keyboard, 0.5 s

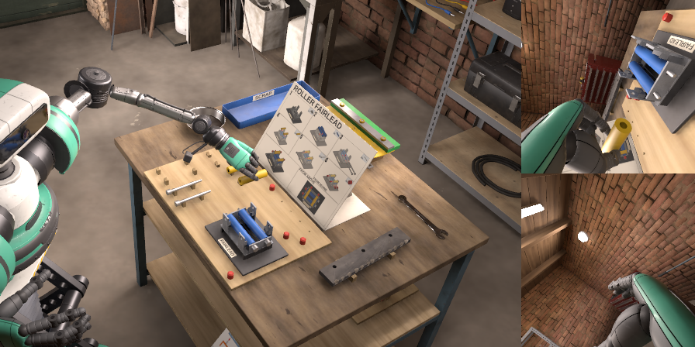R -254 843 634, 73 -12 68, 67 -11 -74, 96, tips 15 -12 123, 21 106 124, 4 106 125, -13 107 122, -28 104 102. L 80 1274 1441, 59 78 20, -53 19 82, 9, tips 15 -29 124, 16 -63 125, 7 -45 63, -10 -43 55, -22 -42 50. Base. Camera 1417, 5 66 75, 100 -8 0

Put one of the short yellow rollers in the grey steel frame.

L> d6 r13 s110 k1 j1 x9
